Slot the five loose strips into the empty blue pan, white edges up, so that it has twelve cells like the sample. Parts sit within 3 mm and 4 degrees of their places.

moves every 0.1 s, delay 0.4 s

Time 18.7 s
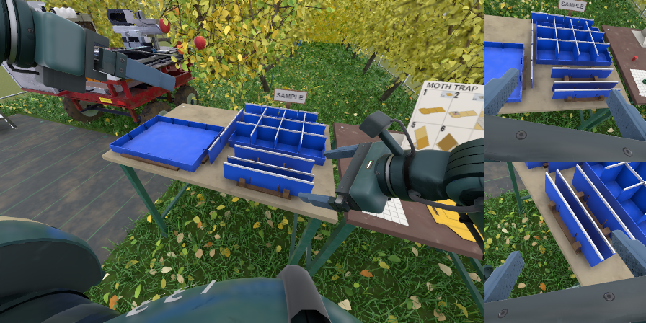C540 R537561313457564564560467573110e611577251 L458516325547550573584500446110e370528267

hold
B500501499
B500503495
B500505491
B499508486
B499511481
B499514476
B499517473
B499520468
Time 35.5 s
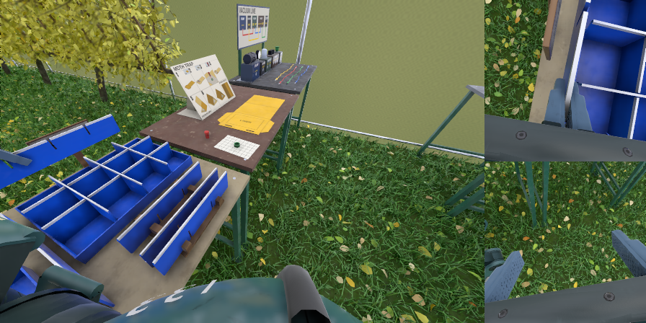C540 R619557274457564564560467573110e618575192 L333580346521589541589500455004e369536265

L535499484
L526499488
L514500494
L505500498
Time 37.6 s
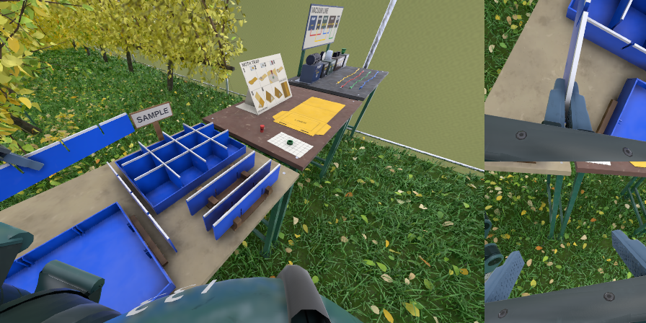C540 R619557274457564564560467573110e618575194 L356576335521589541589499455004e366536236

B470509581
B471508578
B473508574
B474508571
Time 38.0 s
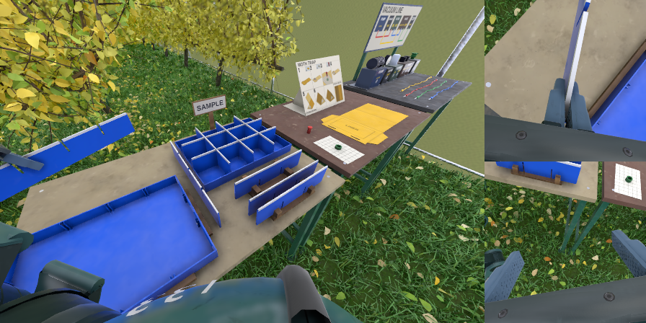C540 R619557274457564564560467573110e618575195 L356576335521589541589499455004e366536235

B476507565
B478507558
B481506551
B485505543
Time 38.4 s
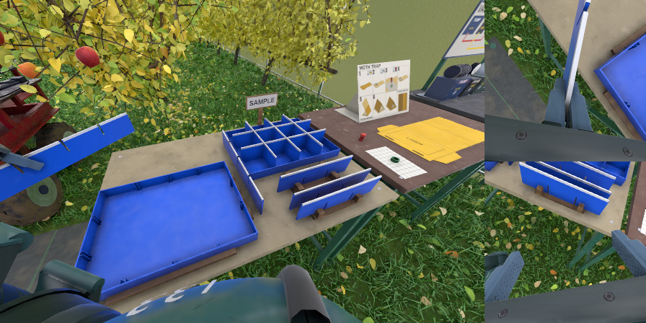C540 R619557274457564564560467573110e618575194 L356576335521589541589499455004e366536236

B488504535
B491503526
B494502517
hold
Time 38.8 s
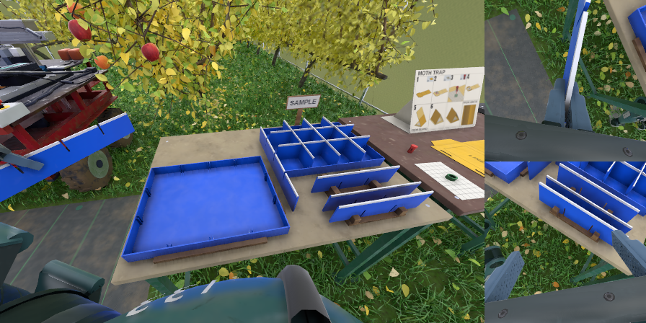C540 R619557274457564564560467573110e618575194 L356576335521589541589499455004e367536238

hold
hold
hold
hold
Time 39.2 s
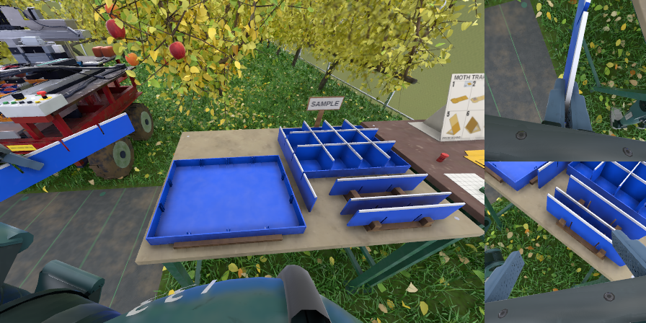C540 R619557274457564564560467573110e618575192 L356576335521589541589499455004e367536241

L513500502500503500500
L527500505500507500500
L541499507500511500500
L550499508501513499500
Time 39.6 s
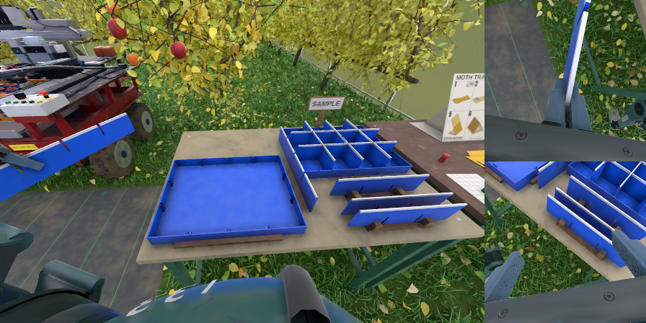C540 R619557274457564564560467573110e618575192 L356576335521589541589499455004e367536241

L555499509501514499500
L556499510500515500500e499503516
L558499510500516500500e500504521
L557499509500515499500
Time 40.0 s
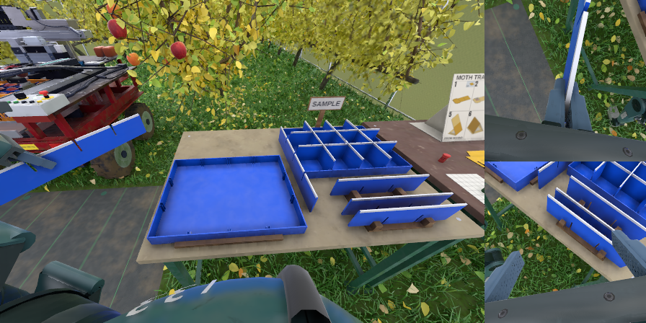C540 R619557274457564564560467573110e618575192 L369576337526589538583500444004e367535242

L556500509500515499500
L556500509500515499500
L557499509501515500500
L556499509501515500500
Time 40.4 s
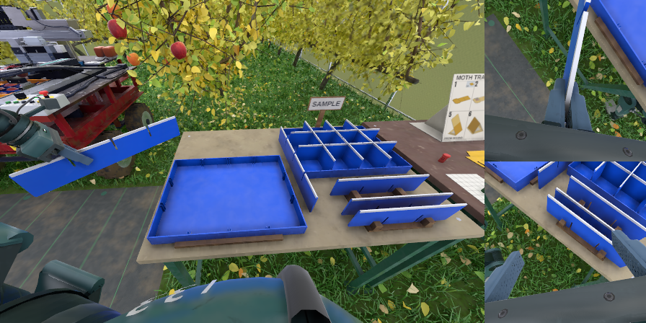C540 R619557274457564564560467573110e618575192 L393576341533589531569500427004e367536251

L555499509500515499500
L556500509500515499500
L556499509500514500500
L555499509500514500500
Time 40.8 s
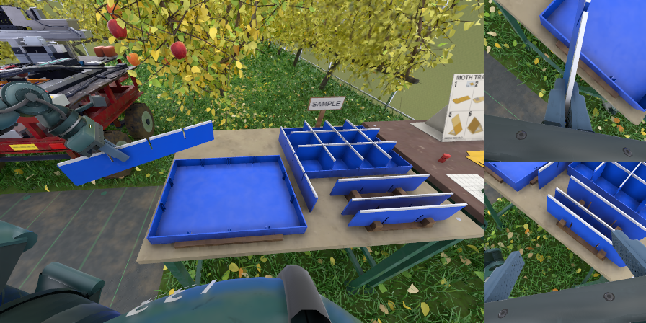C540 R619557274457564564560467573110e618575192 L418576345539589523551500414004e369536264

L555502509500515499500e522500542
L552505508501514499500e524500539
L544510507501512499500e523502532
L533516505500509500500e519504524
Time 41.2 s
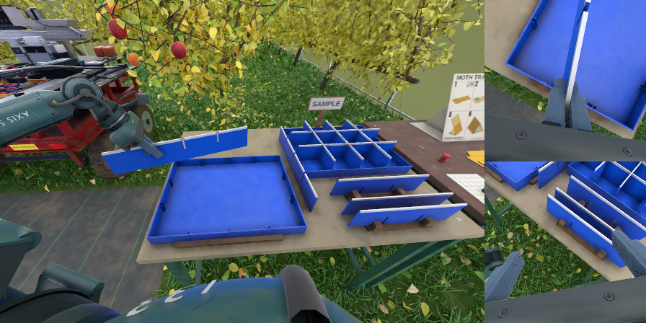C540 R619557274457564564560467573110e618575192 L442576349543589513531499405004e376537283

L521523504500505499500
L511529502501503499500
L504529500
L501523500
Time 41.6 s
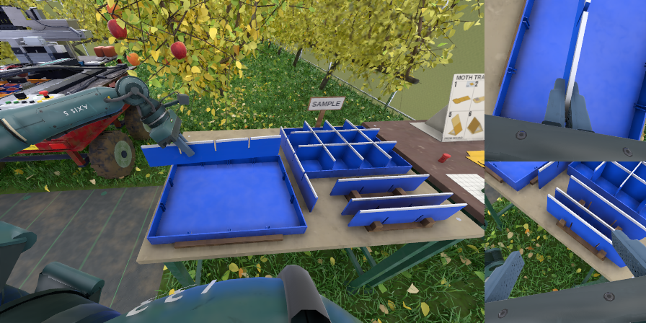C540 R619557274457564564560467573110e618575192 L462580352545589504511499401004e386537297

L499513500
hold
hold
hold
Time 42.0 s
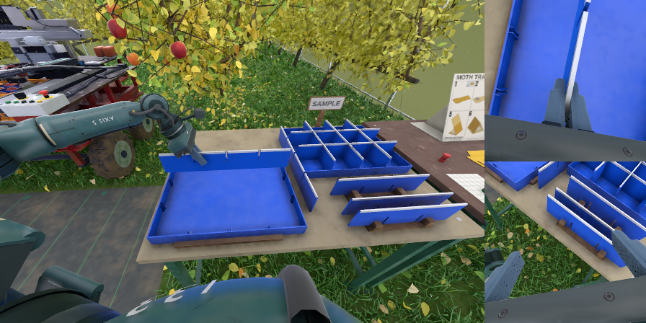C540 R619557274457564564560467573110e618575192 L467591353546589503507500400004e388541299

hold
hold
L501504501
L502509502499500499500
L501512501
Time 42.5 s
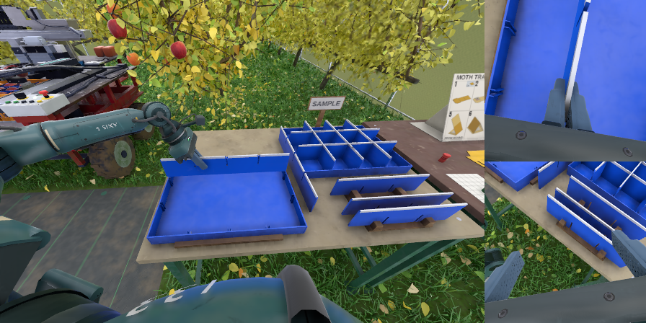C540 R619557274457564564560467573110e618575192 L467594353546589503507500400004e388541299

L500512500
L500513500
L500516500
L500517500
L500515500
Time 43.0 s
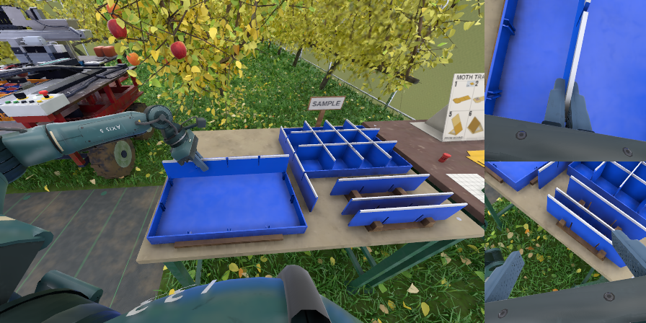C540 R619557274457564564560467573110e618575192 L467598353546589502507499400004e388543299

L500509500
hold
L500500500
hold
